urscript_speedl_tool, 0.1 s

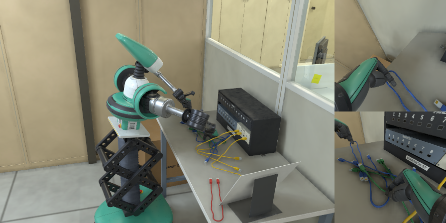R 252 995 1802, -33 87 38, 72 -3 70, 0, tips 14 39 125, 17 48 125, 6 45 63, -10 43 56, -22 41 51. L 180 970 2162, 31 95 -6, -27 2 -96, 0, tips 10 -62 117, 22 -26 113, 6 -52 69, -10 -43 56, -22 -42 51. Base. Camera 1776, 0 41 91, 100 0 0

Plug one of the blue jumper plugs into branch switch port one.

speedl(in_tool([0.000, 0.000, 0.000, 0.00, 0.00, 0.00]), a=5) # right
rq_move(255) # right
set_thumb([0.000, 0.000, 0.000]) # right
set_index([0.000, 0.000, 0.000]) # right
set_middle([0.000, 0.000, 0.000]) # right
set_ring([0.000, 0.000, 0.000]) # right
set_little([0.000, 0.000, 0.000]) # right
speedl(in_tool([-0.060, -0.109, -0.012, 0.00, 0.00, 0.00]), a=5) # left
rq_move(254) # left
set_thumb([0.000, 0.000, 0.000]) # left
set_index([0.000, 0.000, 0.000]) # left
set_middle([0.000, 0.000, 0.000]) # left
set_ring([0.000, 0.000, 0.000]) # left
set_little([0.000, 0.000, 0.000]) # left
set_base([0.000, 0.000, 0.00])
